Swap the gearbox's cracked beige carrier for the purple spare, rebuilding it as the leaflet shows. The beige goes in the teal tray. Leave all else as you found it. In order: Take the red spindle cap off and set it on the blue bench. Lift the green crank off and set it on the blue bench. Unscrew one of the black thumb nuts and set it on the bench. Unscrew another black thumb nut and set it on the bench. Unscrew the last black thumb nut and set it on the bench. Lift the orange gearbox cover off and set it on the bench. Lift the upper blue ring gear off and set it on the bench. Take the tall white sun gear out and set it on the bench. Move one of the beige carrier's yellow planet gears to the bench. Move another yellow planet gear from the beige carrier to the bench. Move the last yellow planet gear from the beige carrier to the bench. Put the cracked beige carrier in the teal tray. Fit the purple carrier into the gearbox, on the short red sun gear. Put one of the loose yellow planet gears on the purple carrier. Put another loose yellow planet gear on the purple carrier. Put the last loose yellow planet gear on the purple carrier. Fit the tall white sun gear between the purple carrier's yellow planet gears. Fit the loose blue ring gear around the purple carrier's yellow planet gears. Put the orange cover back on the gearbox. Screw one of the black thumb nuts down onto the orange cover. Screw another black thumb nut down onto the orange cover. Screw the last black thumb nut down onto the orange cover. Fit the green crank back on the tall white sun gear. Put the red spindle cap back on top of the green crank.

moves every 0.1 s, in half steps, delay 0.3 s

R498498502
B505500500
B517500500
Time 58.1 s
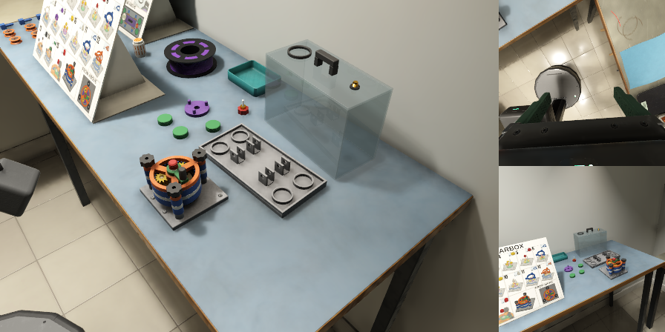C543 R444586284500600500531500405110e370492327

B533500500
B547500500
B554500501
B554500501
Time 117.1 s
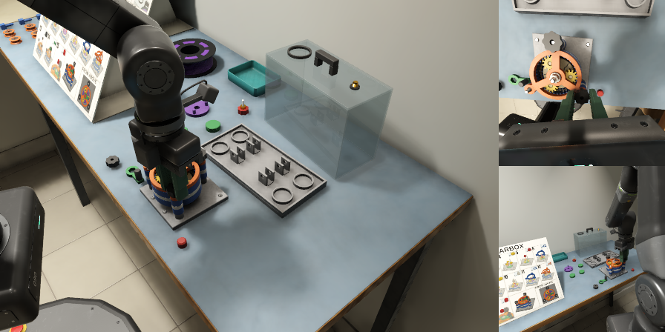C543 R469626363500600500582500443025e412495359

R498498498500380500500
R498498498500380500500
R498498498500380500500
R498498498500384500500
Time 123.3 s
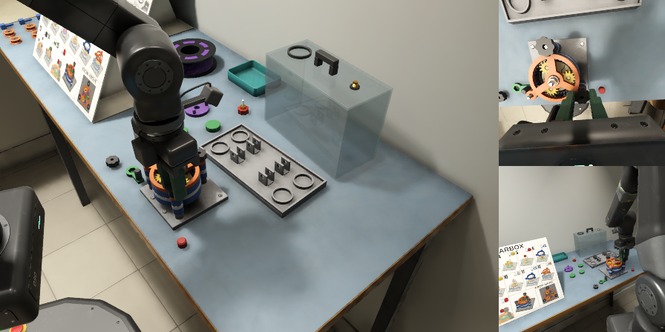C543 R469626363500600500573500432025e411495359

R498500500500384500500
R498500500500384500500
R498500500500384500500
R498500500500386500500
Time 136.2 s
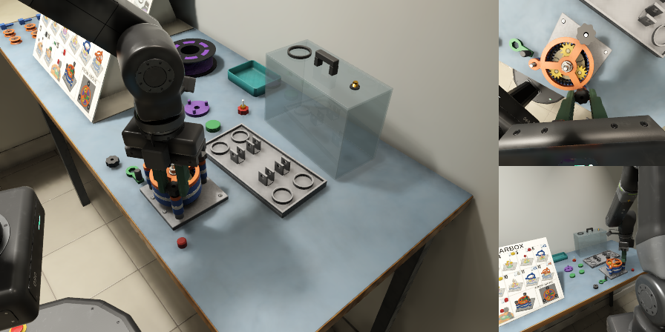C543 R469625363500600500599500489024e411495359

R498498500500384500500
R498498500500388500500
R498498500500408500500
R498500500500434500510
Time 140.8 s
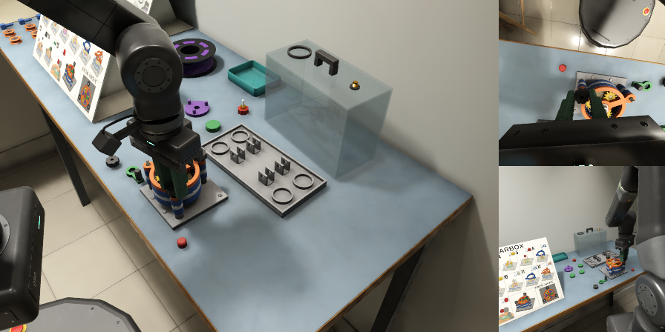C543 R469625363500600500421500561025e411495359

R498500500500392500500
R498500500500382500500
R498500500500380500500
R498500500500380500500
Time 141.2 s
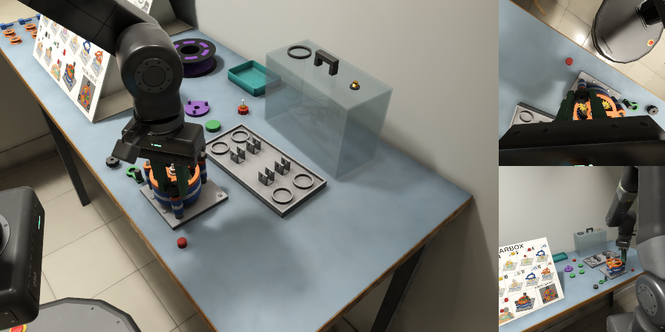C543 R469625363500600500401500515025e411495359

R498500500500380500500
R498500500500380500500
R498500500500380500500
R498500500500380500500
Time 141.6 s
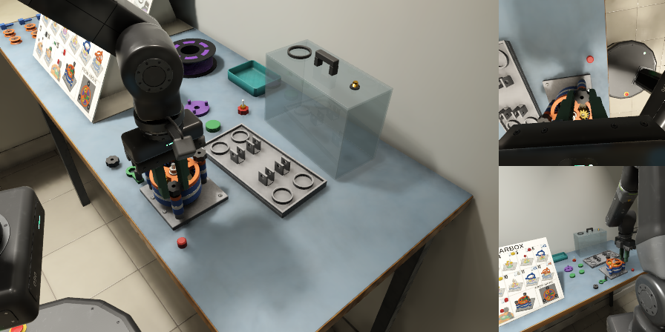C543 R469625363500600500426500433025e411495359

R498500500500380500500
R498500500500380500500
R498500500500380500500
R498500500500380500500
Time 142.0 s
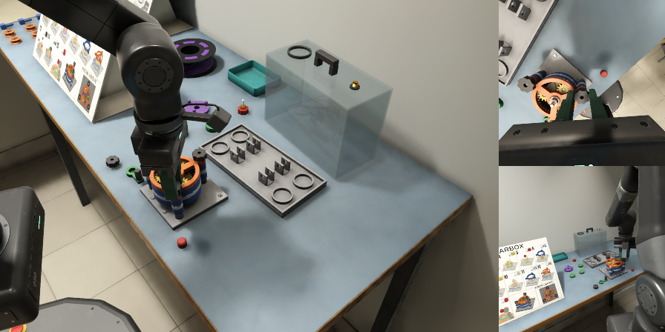C543 R469625363500600500505500400025e411495359

R498500500500382500500
R498500500500382498500
R498500500500380498500
R498500500500380500500
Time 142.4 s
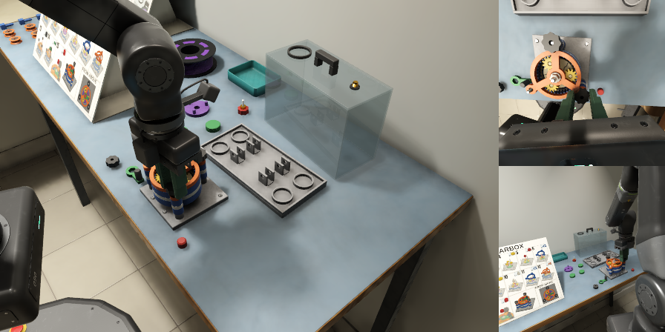C543 R469625363499600500580501441025e411495359

R498500500500380500500
R498500500500380498500
R498500500500380500500
R498500500500380500500
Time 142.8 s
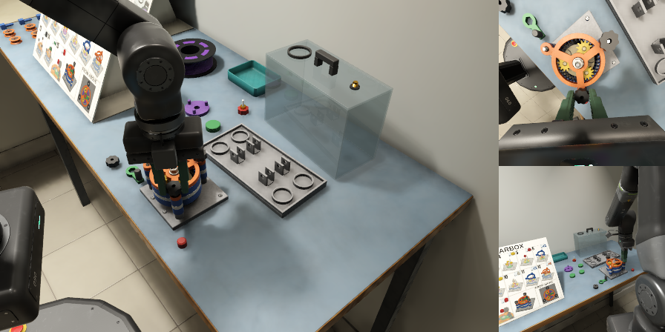C543 R469625363499600500597501524025e411495359

R500500500500384500500
R500500500500406500500
R500498500500432500500
R498496500502462500500
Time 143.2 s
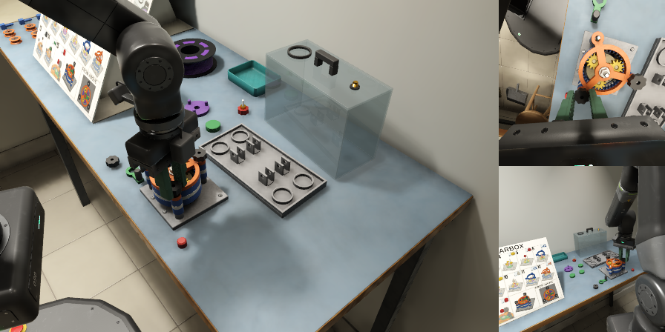C543 R469625363500600500543500591025e411495359

R498494500
hold
hold
hold
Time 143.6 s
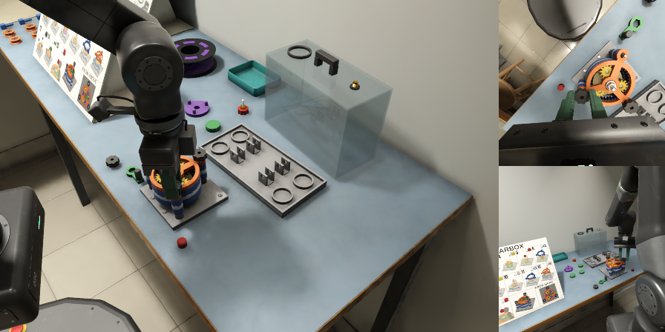C543 R469625363500600500501500600025e411494359

R498490500
R498482500
R500478500
R500482500
R498488498
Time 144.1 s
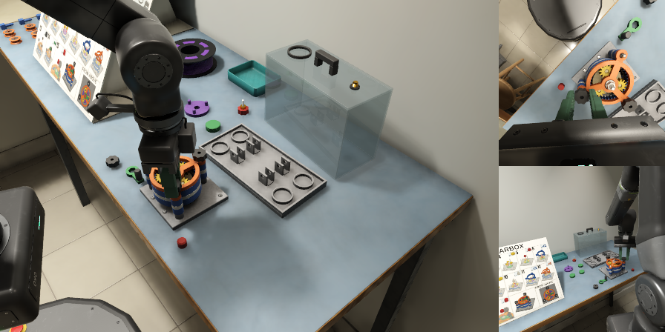C543 R469623363500600500501500600025e410494358

hold
hold
R500500502
R500498502500502500500
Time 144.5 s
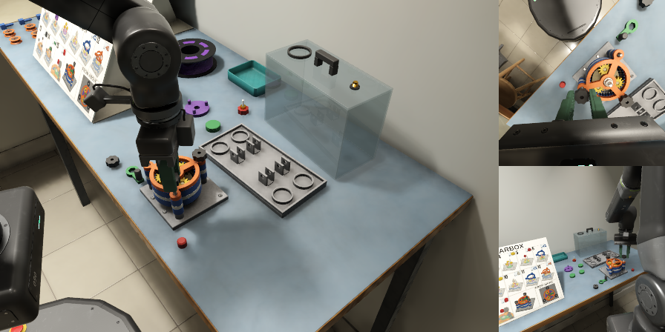C543 R469620362500600500501500600025e407493357

R500492500500514500500
R504486499500528500500
R521488497500550500500
R537492495498572500500
R553496493498592500500
